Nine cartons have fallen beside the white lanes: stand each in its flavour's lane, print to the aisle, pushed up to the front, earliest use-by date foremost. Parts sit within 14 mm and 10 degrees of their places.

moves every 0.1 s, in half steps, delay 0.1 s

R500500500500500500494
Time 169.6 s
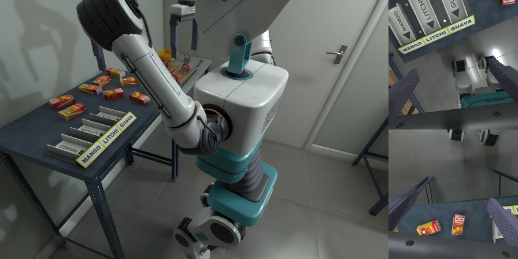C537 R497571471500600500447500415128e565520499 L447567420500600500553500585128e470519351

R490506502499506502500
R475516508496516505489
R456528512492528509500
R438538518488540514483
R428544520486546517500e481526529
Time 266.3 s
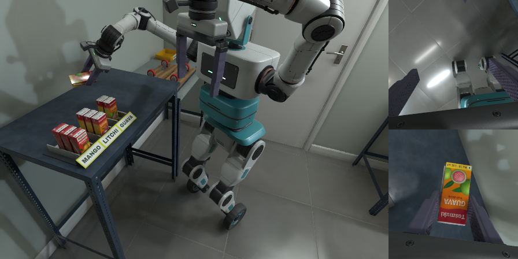C537 R387609473437576516446443562049e439554536 L510567391500600500433500574128e582519394

R533480452537460500500
R534480453538460498500
R537480456540462500500
R540480455540462500500
R542480460541462498500
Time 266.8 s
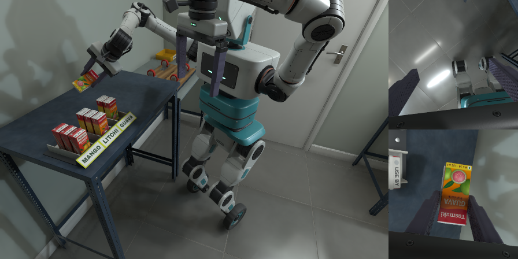C537 R397603460431570519431429512049e442547522 L510567391500600500433500574128e582519394

R544480461542464496500
R545480462544464498500
R548482465544464498500e527474449
R548482468542466496500e529474454
R549480470542466496500
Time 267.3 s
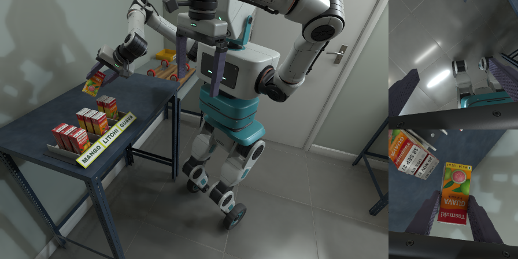C537 R410598450426563522434437459049e448540507 L510567390500600500433500574128e582520394

R551482470545466496500e537472453
R553488474546468495500e547466451
R551496477545470496500
R548510480545470496500
R544528485548470496500e533496452
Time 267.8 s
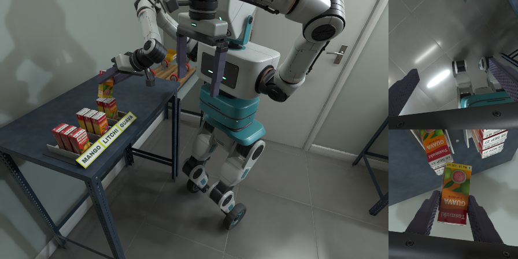C537 R424596443421556525452467419049e458535495 L510567391500600500433500574128e582519394

R539542488546472495500e538496451
R526562494541476495500e522514453
R511576499534480494500e502532457
R497568503518490497500
R490548505506498500500
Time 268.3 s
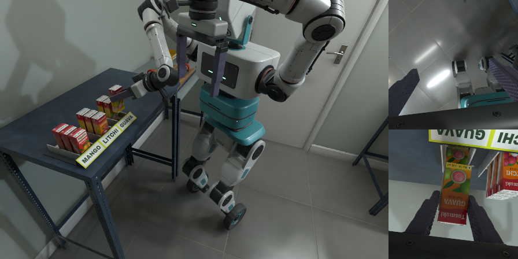C537 R430613441418550527469500405049e462539483 L509567390500600500433500574128e582519394

R495524503
hold
hold
hold
hold
R494502500500498500500
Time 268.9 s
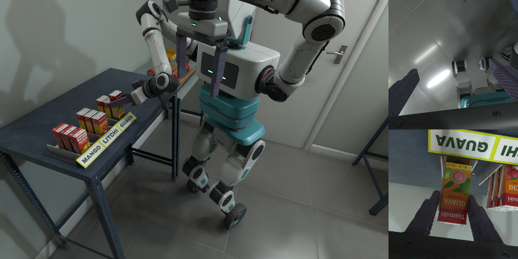C537 R429616442418550527469500405049e461541482 L510567391500600500433500574128e582519394

R490508502
R493520502
R498530499
R501532498
R503530500
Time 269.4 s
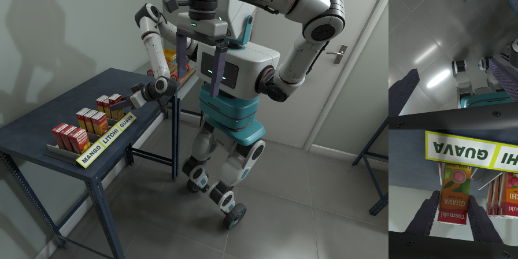C537 R428621442417550526470500405049e460543481 L510567391500600500433500574128e582519394

R503522500
R503514500
R503508500
R501504498500500500524
hold
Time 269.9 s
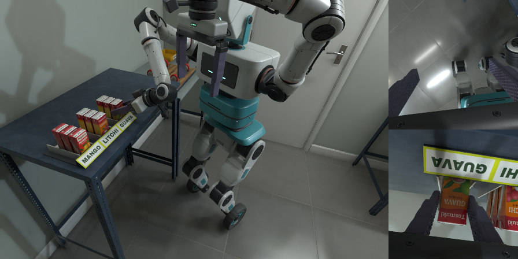C537 R428626442417550526470500405049e460547479 L510567391500600500433500574128e582519394

hold
hold
hold
hold
R513480498
R525458492500500497500
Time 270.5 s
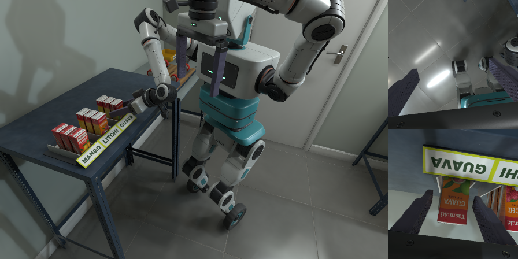C537 R429624442417550526470500405073e460546479 L509567391500600500433500574128e582519394

R536440488497500485500
R540428487490500471500
R539430488487500460500
R539438488486500454500
R537442487485500453500
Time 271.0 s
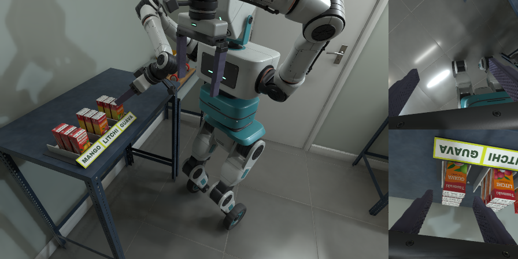C537 R440606438436574520470500405073e458536492 L510567391500600500433500574128e582519394

R536448488486500454500
R528472492490500465500
R515496494494502479500
R508506496498502490500
R501502498
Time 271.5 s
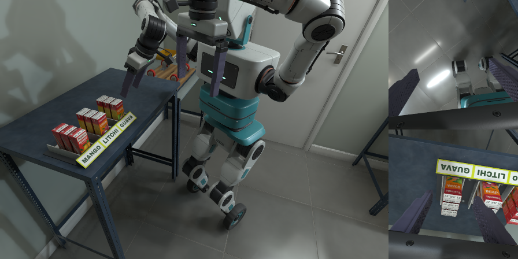C537 R447600436459590513470501405073e454536499 L510567391500600500433500574128e582519394

hold
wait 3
R502502501
hold
hold
hold
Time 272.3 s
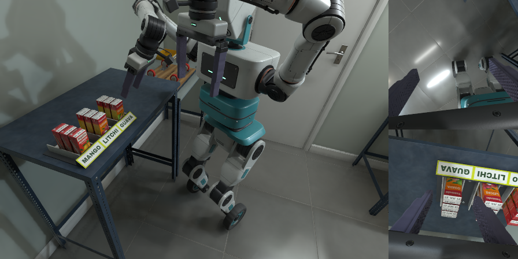C537 R447600436459590514470501405073e454536499 L510567391500600500433500574128e582519394

hold
hold
hold
hold
hold
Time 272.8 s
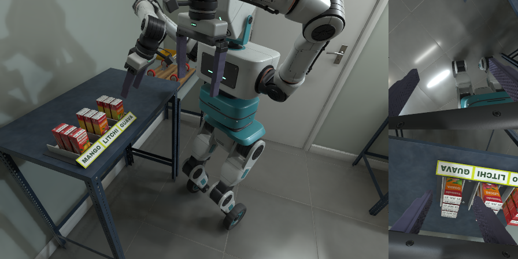C537 R447600436459590514470501405073e454536499 L510567391500600500433500574128e582519394

hold
hold
hold
hold
hold
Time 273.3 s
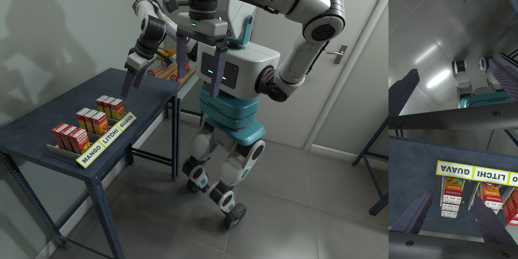C537 R447600436459590514470501405073e454536499 L510567391500600500433500574128e582519394

done
